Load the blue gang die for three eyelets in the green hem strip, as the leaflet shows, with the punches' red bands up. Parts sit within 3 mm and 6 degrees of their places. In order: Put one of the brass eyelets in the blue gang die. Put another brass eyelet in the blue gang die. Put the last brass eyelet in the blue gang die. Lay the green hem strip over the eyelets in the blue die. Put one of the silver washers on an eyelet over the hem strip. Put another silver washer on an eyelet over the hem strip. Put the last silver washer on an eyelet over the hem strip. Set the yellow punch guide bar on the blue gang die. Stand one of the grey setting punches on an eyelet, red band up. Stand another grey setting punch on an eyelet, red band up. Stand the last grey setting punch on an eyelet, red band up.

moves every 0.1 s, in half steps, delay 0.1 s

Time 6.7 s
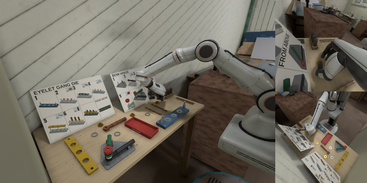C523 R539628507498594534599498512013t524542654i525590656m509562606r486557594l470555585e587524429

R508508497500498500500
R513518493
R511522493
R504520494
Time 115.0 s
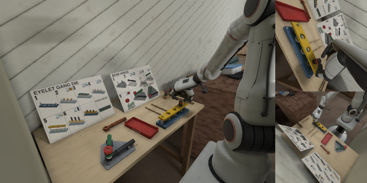C523 R574610466512593535408497539017t524540654i524594657m509563596r486559584l469557576e588486355

R500486598m500499507r500501505l501500502
R501500608498500498500m500500503r500500503l501500502
R502504606m500500502l501500502
R500504606r500499502l500500503
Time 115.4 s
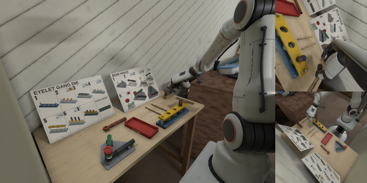C523 R574606485513594532408499539018t524539654i524594657m509562604r486559590l470556581e589490369

R500504606r500499502
R502504606l500500502
R501504608r500499501
R501506608504500500500l501500501
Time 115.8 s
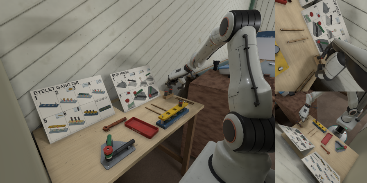C523 R574607509513594532408500539018t524539654i524594657m509562605r486558593l469556584e590500387

R502508606
R500516596
R499522586504500500500
R500528556
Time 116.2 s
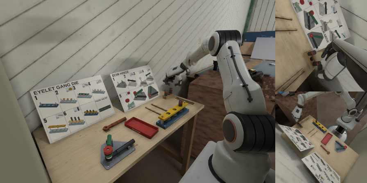C523 R574610532513594531408500539018t524539654i524594657m509562605r486557594l470556584e590516405

R500526530
R499516510
R500502502504500498500
R500498498
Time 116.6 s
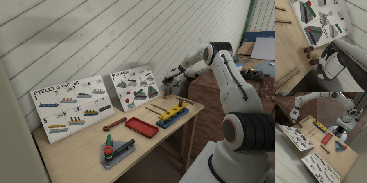C523 R574616540513594531408500539018t524539654i524594657m509562605r486557594l470556584e591526412

hold
hold
hold
R500496496
hold
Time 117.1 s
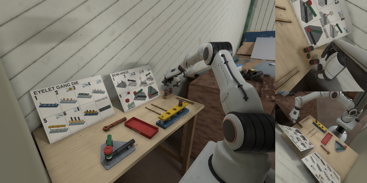C523 R574616541514594532408500539018t524539654i524594657m509562605r486557594l470556584e590525412

hold
hold
R500510498500498500500
R500522498
R502528498
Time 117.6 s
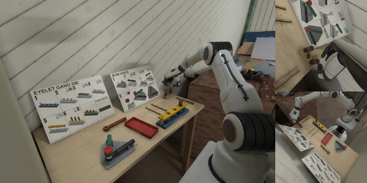C523 R574616540514594533408500538018t524539654i524594657m509562605r486557594l470556584e591526412

R500522498
R500520496
R498520496t500503500i500497500
Rt500508500i501491500
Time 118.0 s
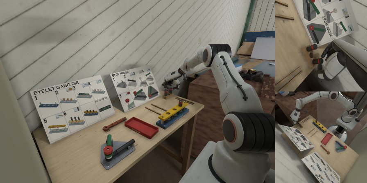C523 R575622540514594532408500538018t524539654i524594657m509562605r486557594l470556584e591528413

R500500498t500501500i500499499
R500496498502502500500t501503499i501497498m500500499r500500498l500500499
Rt501505498i501495497m500500495r500500496l500500496
Rt501510497i501490497r500500496l501500496
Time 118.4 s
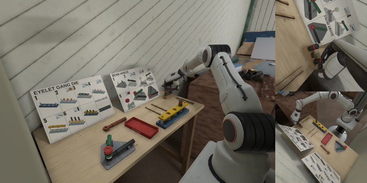C523 R575624540514593533408500539012t524543654i525591656m509562605r486557593l470556584e591528413

Ri501492497m500500495r500500496l501501496
Rt501509497i502492497m500500496r500500496l501501496
Ri501492497m500500496r500500496
Rt501509497m500500496r500501496l500501497
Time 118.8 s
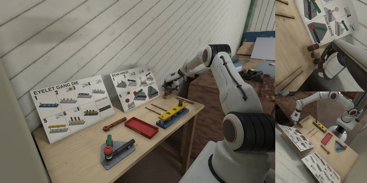C523 R574624540514593533408500539008t525546654i525587655m509562598r486557588l470557579e591528413

Ri501491497m500500496r500501496l500501497
Rm500500496r499501496l500501497
Rm500500496r499501497l500501497
R500496498
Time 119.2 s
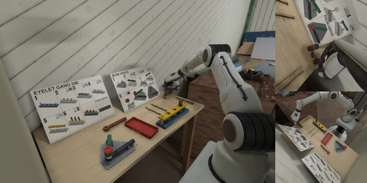C523 R574624540514593533408500539008t525546654i525587656m509562593r486558583l470558575e591528413

R500488498m500502498r500502498l500501498
R500474496
R500452496500500500500
R500434494m500500499r499502499
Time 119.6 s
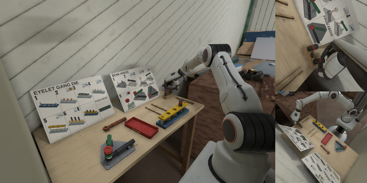C523 R574623540514593533408500539008t525546654i525587656m509564590r486559580l469559572e591527413

R498418478500498500500
R494416453500496502500
R488436425500494502500
R484462402498492500500
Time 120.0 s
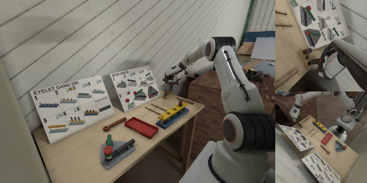C523 R574607536513593534407499537008t525546654i525587656m509564589r485561579l469559572e590518407

R482480392498490500500
R483488390498490500500
R483494388496492502500
R483494388496492502500
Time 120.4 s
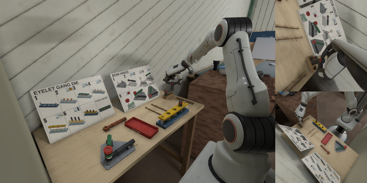C523 R570602514511593536405499531008t525546654i525587656m509564589r485561579l469559572e589501390

R483494388496490502500
R483494388496490500500
R483496388496490500500
R483494388496492502500
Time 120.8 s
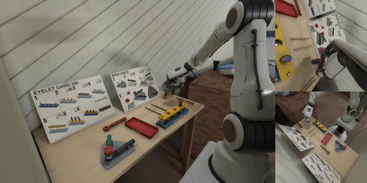C523 R567601491508593536403498525008t525546654i525587656m509564589r485561579l469559572e588491372

R483496388496492502500
R483498390496492502500
R482508396496492500500
R485516409496492500500
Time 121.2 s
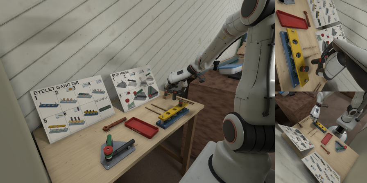C523 R563600467505593537402497520008t525546654i525587656m509564589r485561579l469559572e586485353

R489524435496492502500
R495526463496494502500
R499520484496496502500
hold
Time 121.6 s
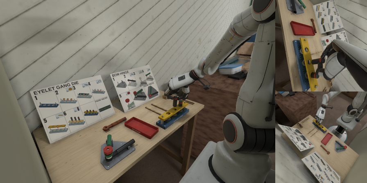C523 R560604453503593537401497515008t525546654i525587656m509564589r485561579l469559572e586484345

hold
hold
hold
hold
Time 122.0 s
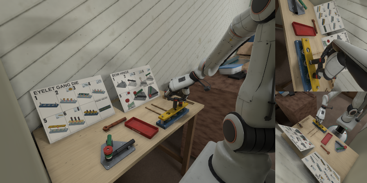C523 R560605452502593536401497514008t525546654i525587656m509564589r485561579l469559572e586484346

R500498500
hold
R500498500
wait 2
R500508498
R500520498498500498500
R500526500
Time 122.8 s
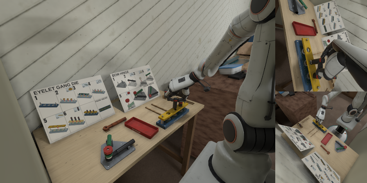C523 R560607452502594535401497514008t525546654i525587656m509564589r485561579l469559572e586484347

R500524500
R500524498
R500524498
R500524498
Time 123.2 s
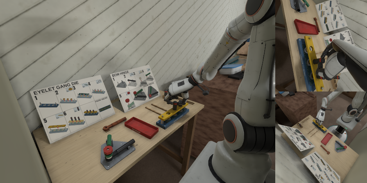C523 R560613452503594534401498514008t525546654i525587656m509564589r485561579l469559572e586485351

R500520498
R500510498
R500502498
hold
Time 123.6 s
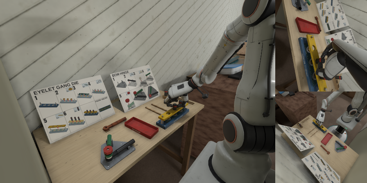C523 R560617452503594535401498514008t525546654i525587656m509564589r485561579l469559572e586486354

hold
R500500500500498500500t500504499i501495498
Rt500500499i500499500
R500500500500498500500t500499500i500501500
